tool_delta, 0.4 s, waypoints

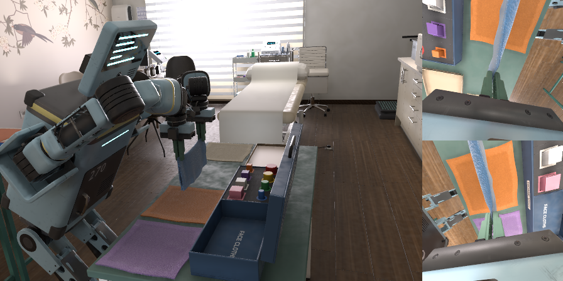R -137 445 1170, 0 100 0, 95 0 -32, 4. L -67 447 1371, -1 100 0, -95 -1 32, 4. Base. Camera 654, -2 32 95, 100 7 0

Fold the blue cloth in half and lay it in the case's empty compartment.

R481506499500500500497 L519494498500500500497 B500500500
